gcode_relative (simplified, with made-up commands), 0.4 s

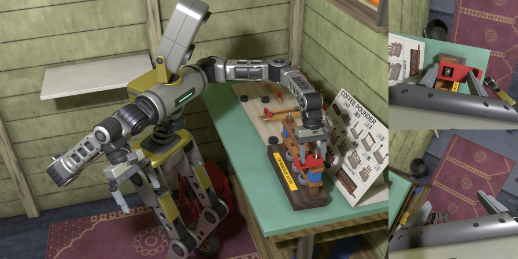R 336 -471 362, 42 0 -91, 0 -100 0, 110. L 587 114 215, 20 -18 -96, -69 -73 0, 64. Base. Camera 1027 -1013 1162, -54 62 -57, 78 62 -7

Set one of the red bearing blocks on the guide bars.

T2 G91 G1 X-0.1 Y0.0 Z-4.4 A0.0 B0.0 C0.0 S53.6
